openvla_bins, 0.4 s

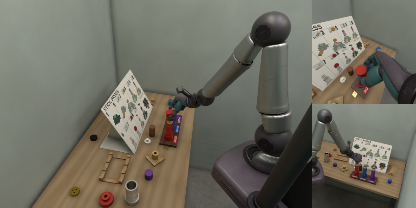R 73 44 1039, -55 70 46, -8 -58 81, 21, tips 14 20 124, 16 67 125, 6 45 62, -10 43 56, -22 42 51. Base. Camera 834, 4 -81 -58

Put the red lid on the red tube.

126 135 134 128 128 128 16 128 128 128 128 128 128 128 128 128 128 128 128 128 128 128 128 128 128
